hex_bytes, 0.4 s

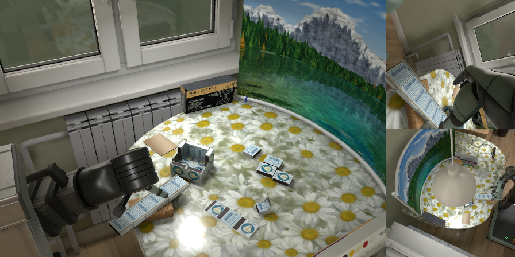R -117 627 624, 39 84 38, -71 0 71, 71, tips 15 -12 123, 15 105 124, 6 43 74, -10 40 66. Camera 1492, -1 60 80, 100 1 0

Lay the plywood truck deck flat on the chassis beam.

7638748738E689B96D7C88028CB809800748814800800800800800800
